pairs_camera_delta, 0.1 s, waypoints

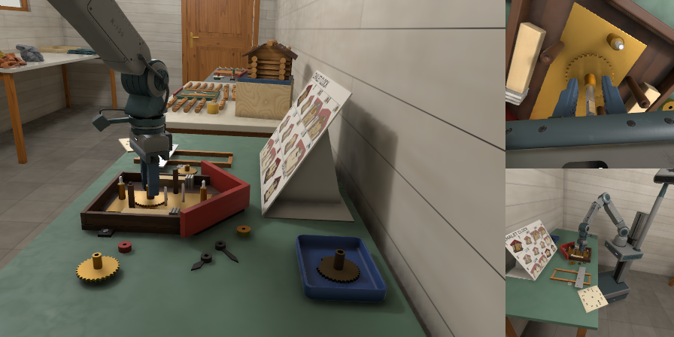R -214 38 791, -5 93 35, -53 -33 78, 30. Base. Camera 1186, 5 -94 -35

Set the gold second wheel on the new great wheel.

position x=+0 y=-2 z=-1 rotation rx=-0.4 ry=+0.0 rz=-0.1 | base forward=+0 left=+0 turn_left=+0.0
